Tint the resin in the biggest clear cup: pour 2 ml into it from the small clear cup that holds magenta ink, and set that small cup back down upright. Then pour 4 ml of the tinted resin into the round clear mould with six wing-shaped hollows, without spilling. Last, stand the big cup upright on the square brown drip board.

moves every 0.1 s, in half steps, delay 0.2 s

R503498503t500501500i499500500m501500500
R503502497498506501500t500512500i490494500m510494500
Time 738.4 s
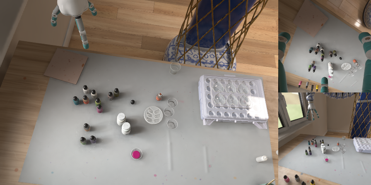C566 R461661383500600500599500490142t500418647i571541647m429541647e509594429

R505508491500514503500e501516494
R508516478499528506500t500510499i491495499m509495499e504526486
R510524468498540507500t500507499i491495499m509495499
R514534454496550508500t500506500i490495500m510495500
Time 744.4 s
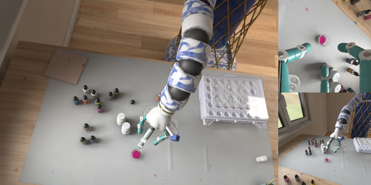C566 R524710300466582454406471519061t500461646i533520647m467520647e561644397

hold
R495504491
R489512481
R482522468
R479530463
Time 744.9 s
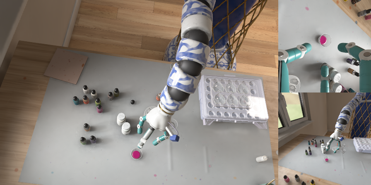C566 R523710299466582454406471519061t500461646i533520647m467520647e562644395

R479540465
R479546468
R481548471e528488430
R484546474e518488431
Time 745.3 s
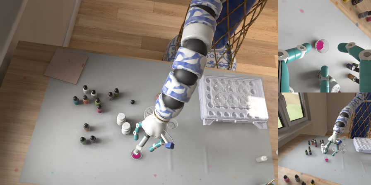C566 R519715293466582454406472519061t500461646i533520647m467520647e566642385

R485542482e511482439
R490530482e507478445
R495518491e504480461
hold
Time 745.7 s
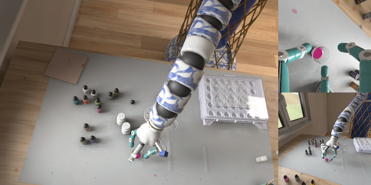C566 R516723288466582454406472519061t500461646i533520647m467520647e568640375

hold
R503500503
hold
hold
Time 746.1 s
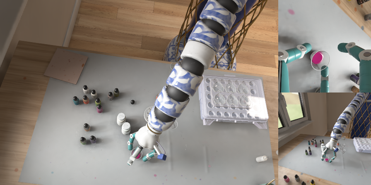C566 R516725287466582454406471519061t500461646i533520647m467520647e569638373

R503498503
Rt500505500i495497500m505497500
Rt500511500i490494500m510494500
Rt500511500i490494500m510494500
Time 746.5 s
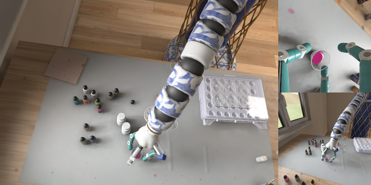C566 R516725287466582454406471519059t500462646i533519647m467519647e569638373

Rt500511500i490494500m510494500
Rt500503499i495497498m505497498
Rt500503499i496497498m505496498
Rt500505498i495497498m507494497
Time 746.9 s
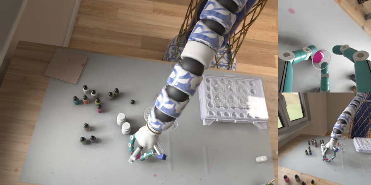C566 R516725287466582454406471519037t500473647i521513646m477515647e569638373

Rt500507498m505495498
hold
hold
Rt500505499m504493498
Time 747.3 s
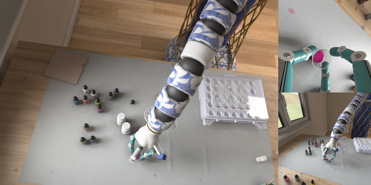C566 R516725287466582454406471519032t500474646i517510644m478515646e569638373

hold
hold
hold
hold
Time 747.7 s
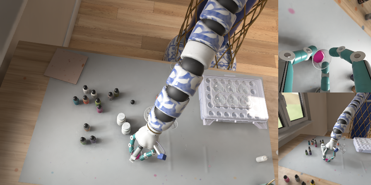C566 R516725287466582454406471519032t500473647i516510644m478514646e569638373

hold
hold
hold
hold
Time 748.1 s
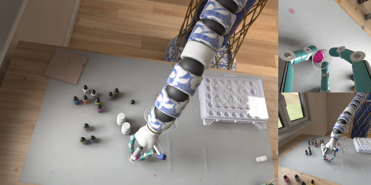C566 R516725287466582454406471519032t500473647i516510644m478514646e569638373

Rm503493498
hold
hold
hold
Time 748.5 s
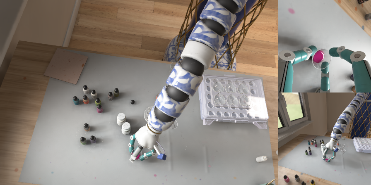C566 R516725287466582454406471519032t500473647i516510644m478514646e569638373

hold
hold
hold
hold
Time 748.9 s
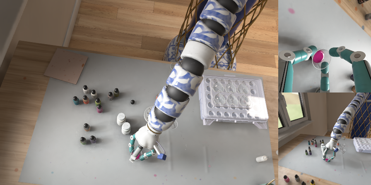C566 R516725287466582454406471519032t500473647i516510644m477514646e569638373

hold
hold
hold
R503480503
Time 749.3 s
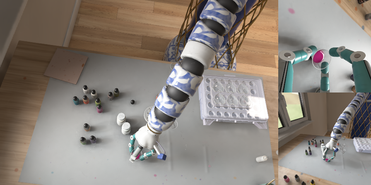C566 R516725287466582454406471519032t500473647i516510644m477514646e569638373

R502462506
R505438509e494498534
R503420510
R512422518500502500500
